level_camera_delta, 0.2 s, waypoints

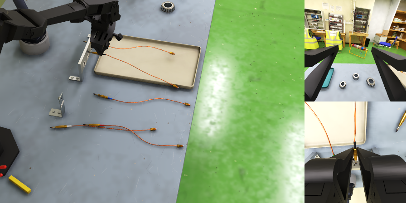R -142 1090 1216, -18 98 4, -22 0 -98, 7. L 16 899 1704, 96 0 -28, -28 -5 -96, 66. Camera 1169, 2 74 68, 100 -2 0

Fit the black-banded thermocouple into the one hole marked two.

R501498503501497502493 L500500500
